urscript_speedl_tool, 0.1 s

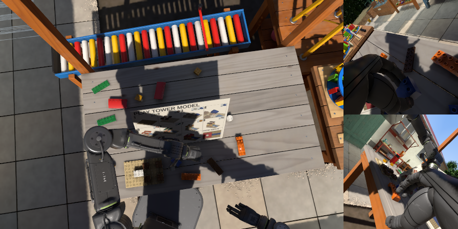R 294 1081 -251, -44 87 22, -78 -49 38, 42, tips 13 12 104, 20 67 105, 5 67 105, -9 34 55, -18 33 50. L 111 1084 -13, -1 100 0, -98 -1 19, 27, tips 13 -19 104, 20 -58 105, 6 -58 105, -9 -35 47, -18 -35 43. Base. Camera 1933, 1 98 17, 100 -1 0

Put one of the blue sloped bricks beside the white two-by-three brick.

speedl(in_tool([0.000, 0.000, 0.000, 0.00, 0.00, 0.00]), a=5) # right
rq_move(120) # right
set_thumb([0.000, 0.000, 0.000]) # right
set_index([0.000, 0.000, 0.000]) # right
set_middle([0.000, 0.000, 0.000]) # right
set_ring([0.000, 0.000, 0.000]) # right
set_little([0.000, 0.000, 0.000]) # right
speedl(in_tool([-0.009, 0.004, -0.020, -0.03, 0.01, -0.69]), a=5) # left
rq_move(218) # left
set_thumb([0.000, 0.000, 0.000]) # left
set_index([0.000, 0.000, 0.000]) # left
set_middle([0.000, 0.000, 0.000]) # left
set_ring([0.000, 0.000, 0.000]) # left
set_little([0.000, 0.000, 0.000]) # left
set_base([0.000, 0.000, 0.00])
